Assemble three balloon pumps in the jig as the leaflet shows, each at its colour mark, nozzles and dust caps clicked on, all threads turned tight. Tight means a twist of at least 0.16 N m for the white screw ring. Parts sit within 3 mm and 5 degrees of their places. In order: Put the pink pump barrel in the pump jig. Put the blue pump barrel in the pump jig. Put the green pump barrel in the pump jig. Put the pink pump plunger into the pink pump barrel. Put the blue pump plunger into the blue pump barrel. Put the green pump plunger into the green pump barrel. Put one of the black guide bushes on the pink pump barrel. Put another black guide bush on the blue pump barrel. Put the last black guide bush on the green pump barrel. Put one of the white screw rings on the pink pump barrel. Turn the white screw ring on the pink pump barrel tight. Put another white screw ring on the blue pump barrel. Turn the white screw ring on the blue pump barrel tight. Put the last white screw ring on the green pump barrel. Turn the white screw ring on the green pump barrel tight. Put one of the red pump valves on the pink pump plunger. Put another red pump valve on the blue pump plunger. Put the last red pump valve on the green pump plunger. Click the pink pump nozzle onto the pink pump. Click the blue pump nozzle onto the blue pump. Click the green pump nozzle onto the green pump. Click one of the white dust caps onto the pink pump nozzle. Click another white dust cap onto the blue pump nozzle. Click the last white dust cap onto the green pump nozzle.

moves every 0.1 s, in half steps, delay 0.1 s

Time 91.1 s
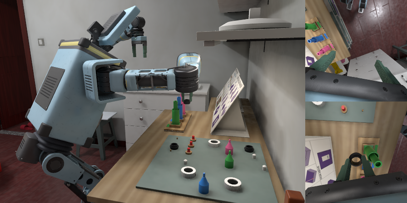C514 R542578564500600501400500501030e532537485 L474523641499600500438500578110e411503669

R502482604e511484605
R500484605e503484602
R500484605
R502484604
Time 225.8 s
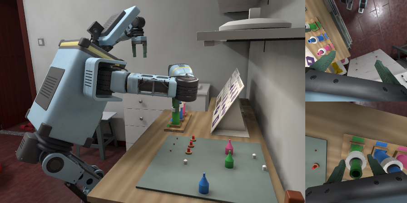C514 R527593569500600501475499597061e533548492 L474523641499600500438500578110e411503669

R500500500500396500500
R500500500500396500500
R500500500500396500500
R500500500500396500500e501494502
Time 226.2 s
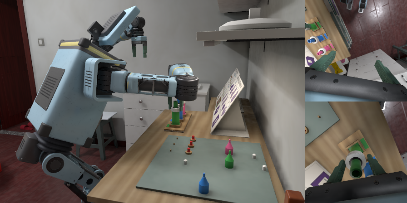C514 R527593569500600501414500551061e533547492 L474523641499600500438500578110e411503669

R500500500500396500500
R500500500500396500500
R500500500500394500500
R500500500499394498500e500496500
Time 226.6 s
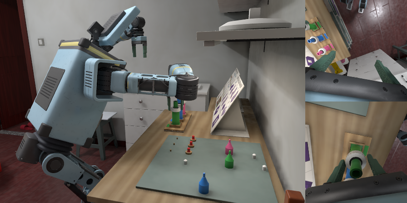C514 R527593569500600501403500476061e533547492 L474523641499600500438500578110e411503669

R500500500499396498500
R500500500500396500500
R500502500500396500500
R502500499500398500500e500496496
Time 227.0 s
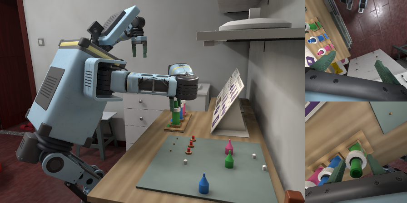C514 R527593569500600501449501414061e533547492 L474523641499600500438500579110e411503669

R500500500500396500500
R500498500500396500500
R500500500500396500500e500494500
R500500500500396500500
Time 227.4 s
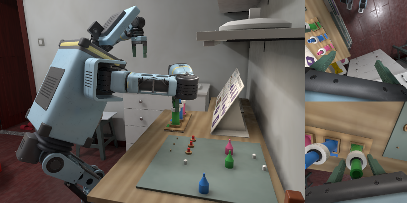C514 R527593569500600501524501403061e533546492 L474523641499600500438500578110e411503669

R500500500500396500500
R500500500500396500500
R500500500500396500500e501494502
R500500500500404500500
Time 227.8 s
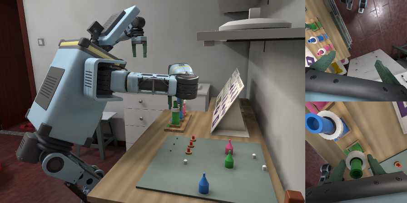C514 R527593569500600500586500448061e533546492 L474523641499600500438500579110e411503669

R500500500502440499500
R500500500500478500500
R500500500500496500500
R501500502500500500460
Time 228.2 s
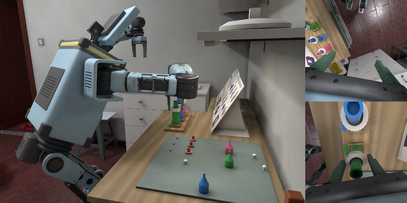C514 R527593569500600501600500492061e533545492 L474523641499600500438500578110e411503669

R500500500500500500460
R500500500500500500460
R500500500500500500490
R500500500500508500490
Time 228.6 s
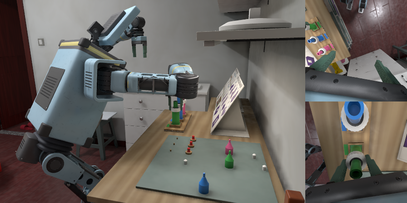C514 R527593569500600501600500493051e533545492 L474523641499600500438500578110e411503669

R500500500500546500490
R500500500500584500500
R500500500500602500500e500498500
R500500500500606500500
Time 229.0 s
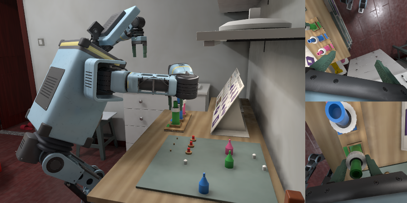C514 R527593569500600501592500461051e533546492 L474523641499600500438500579110e411503669

R500500500500606500500
R498500501500606500500
R498500501501606502500e500498500
R498500501501604502500
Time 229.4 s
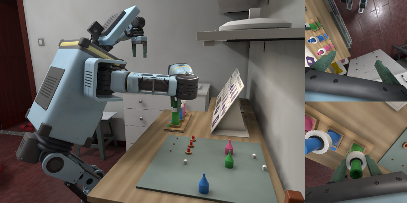C514 R527593569501600500537500407051e533546492 L474523641499600500438500579110e411503669

R500500500501606502500
R498500501500606500500
R498500501500606500500e501498502
R500500500500606500500
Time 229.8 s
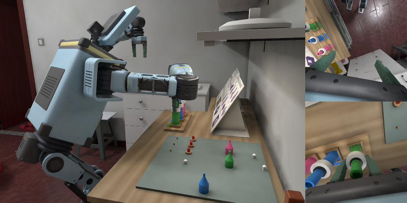C514 R527593569500600500459500409051e533547492 L474523641499600500438500579110e411503669

R500500500503606501500
R500500500503606501500
R500500500500606500500e500500500
R501500502500606500500
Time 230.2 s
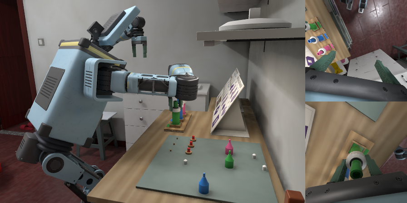C514 R527593569500600501406500465051e533547492 L474523641499600500438500578110e411503669

R501500502500606500500
R500500500502606499500
R500500500502606499500e499498498
R501500502502606499500
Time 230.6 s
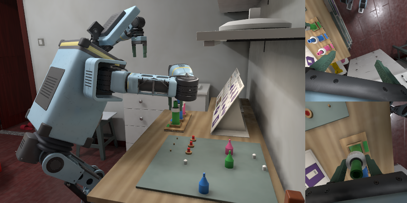C514 R527593569500600500409500542051e533548492 L474523641499600500438500578110e411503669

R501500502500606500500
R500502500500606500500
R500502500502606499500e499500498
R500500500502606499500
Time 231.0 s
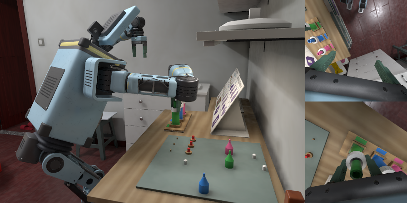C514 R527593569500600500467500594051e533548493 L474523641499600500438500579110e411503669

R501500502500606500500
R501500502500602500500
R500500500500582500500e500498500
R500500500502558499500
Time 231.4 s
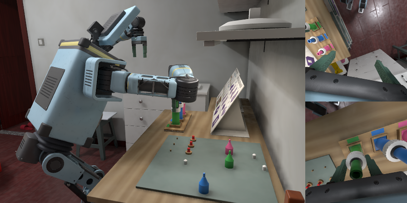C514 R527593569500600500543500590050e532549493 L474523641499600500438500578110e411503669

R500500500500548500500
R500500500500546500500
R500500500500546500500
R500500500500546500500
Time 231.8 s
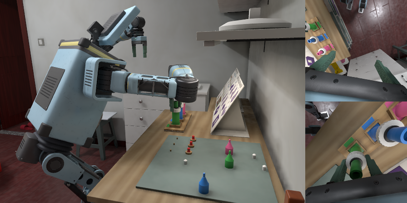C514 R527593569500600501575500566050e532549492 L474523641499600500438500578110e411503669

R500500500500548500500
R500500500500544500500
R500500500500528500500
R500500500500490500500
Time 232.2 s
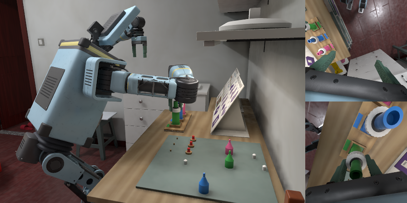C514 R527593569500600501593500538050e532550492 L474523641499600500438500578110e411503669

hold
hold
hold
hold
R500500500500498500516
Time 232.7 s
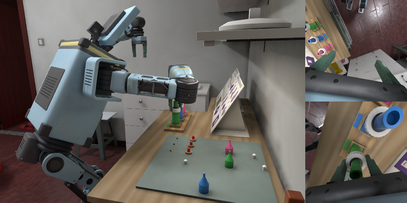C514 R527593569500600501591500541050e532550492 L474523641499600500438500578110e411503669

hold
hold
hold
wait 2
R502480495
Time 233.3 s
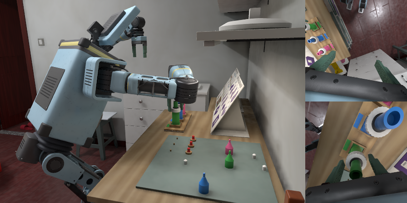C514 R527593569500600501591500542066e532550492 L474523641499600500438500578110e411503669

R504466483500496500500
R512476459500488500500
R522496436500480500500
R528512416500476500500
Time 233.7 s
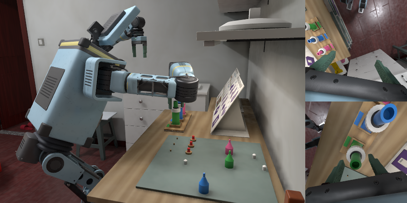C514 R528589565500600501589500546066e532548488 L474523641499600500438500578110e411503669

R531520407500472500500
R532522404500470500500
R533524402500472500500
R531524402500472500500
